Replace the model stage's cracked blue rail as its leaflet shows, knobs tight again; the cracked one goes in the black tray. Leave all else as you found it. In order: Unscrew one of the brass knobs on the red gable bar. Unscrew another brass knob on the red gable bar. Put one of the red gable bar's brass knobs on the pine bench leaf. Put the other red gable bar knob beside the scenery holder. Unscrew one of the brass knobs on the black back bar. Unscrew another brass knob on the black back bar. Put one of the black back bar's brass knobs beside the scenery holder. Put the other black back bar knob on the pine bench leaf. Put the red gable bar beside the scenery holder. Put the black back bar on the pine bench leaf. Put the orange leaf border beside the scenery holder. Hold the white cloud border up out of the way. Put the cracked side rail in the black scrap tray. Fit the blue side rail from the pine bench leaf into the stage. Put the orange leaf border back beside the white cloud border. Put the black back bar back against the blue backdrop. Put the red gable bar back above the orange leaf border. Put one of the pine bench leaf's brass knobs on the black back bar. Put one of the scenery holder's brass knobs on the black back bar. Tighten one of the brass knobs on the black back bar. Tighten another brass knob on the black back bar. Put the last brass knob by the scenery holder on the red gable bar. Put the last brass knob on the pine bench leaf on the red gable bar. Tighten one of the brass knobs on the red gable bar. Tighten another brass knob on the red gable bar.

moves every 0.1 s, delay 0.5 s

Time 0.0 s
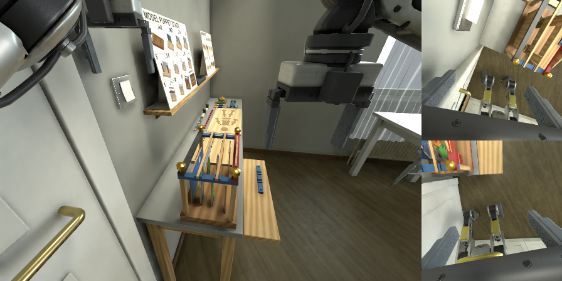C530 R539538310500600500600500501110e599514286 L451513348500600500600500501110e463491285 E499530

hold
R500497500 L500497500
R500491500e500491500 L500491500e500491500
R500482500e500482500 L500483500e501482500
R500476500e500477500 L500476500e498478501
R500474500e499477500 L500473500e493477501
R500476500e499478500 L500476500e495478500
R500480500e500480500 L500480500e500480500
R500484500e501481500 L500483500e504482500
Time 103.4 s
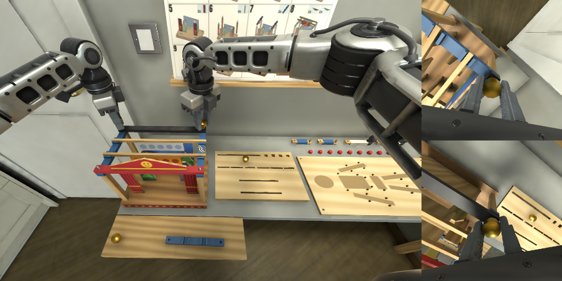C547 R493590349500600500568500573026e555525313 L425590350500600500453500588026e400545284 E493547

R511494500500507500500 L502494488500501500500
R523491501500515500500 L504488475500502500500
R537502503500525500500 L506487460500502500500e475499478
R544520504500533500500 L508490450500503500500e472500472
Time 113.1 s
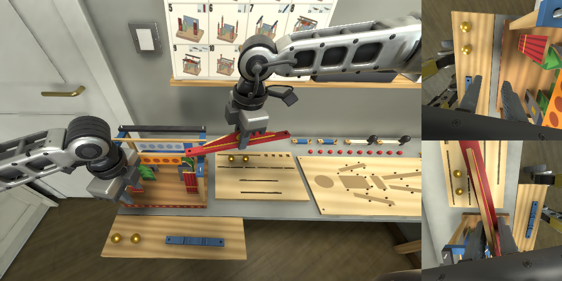C547 R525584324500600500525500403019e593517301 L449601302500600500520500598032e386553267 E493547

R511555512501509500500 L511490556501491500500e532486527
R510556510501512500500 L510499555501489500500
R508556509501513500500 L509506550501489500500
R505551507501511500500e486523507 L506513535501492500500
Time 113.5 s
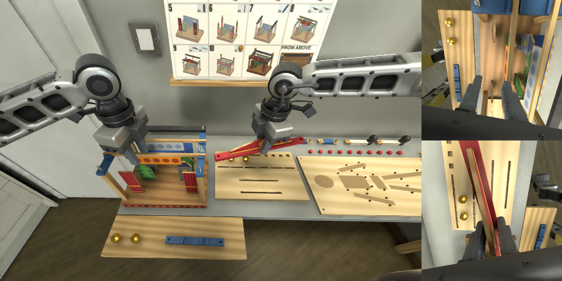C547 R540602331500600500522499403019e600526298 L454585321500600499521501598032e396544281 E493547

R503544505501508500500 L503516521501495501500
R501532503501505501500 L500512510
R501522501 L500505503
R500510500
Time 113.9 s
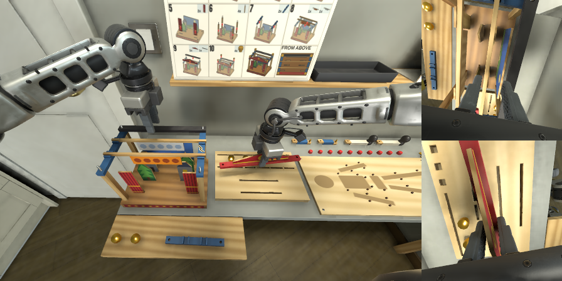C547 R545627336500600500506500400019e597537300 L459583344500600499506501600032e411540292 E493547

R499503500
R500500500
hold
R500500500500500500515 L500502500
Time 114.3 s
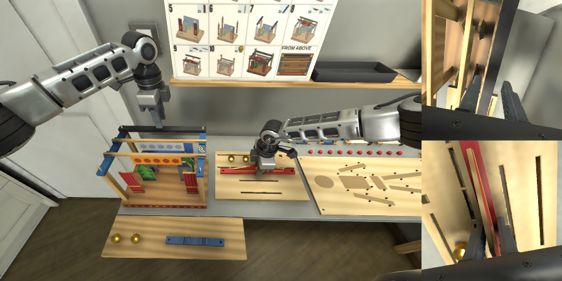C547 R546642337500600500498500400019e592545301 L459588350500600499502501600032e416541294 E493547

R500500500500500500513 L500508500
L499514500
L499516500
R500497500 L500514500
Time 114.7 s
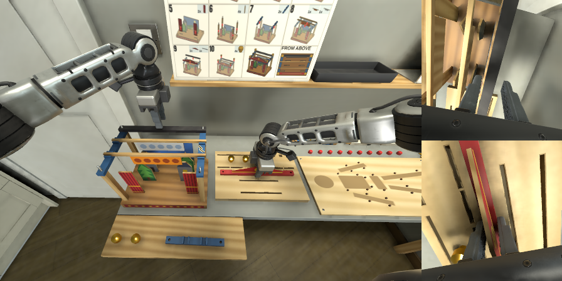C547 R546643337500600501498501400019e592546301 L459588350500600500502500600032e416541294 E493547

R500484500 L500509500
R500473500 L500504500
R500480500 L500501500
R500493500
